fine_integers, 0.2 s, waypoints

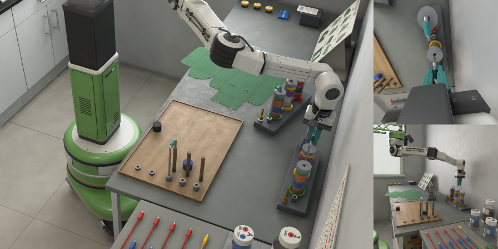R 924 -217 1033, -2 0 -100, 100 2 -2, 12. Base. Camera 935 -1534 2121, -26 71 -65, 92 39 6
92372,-21722,103280,-21895,-22322,200,1227,0,0,0

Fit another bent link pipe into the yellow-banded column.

92396,-21841,102828,-21894,-22324,199,27,0,-3,-1
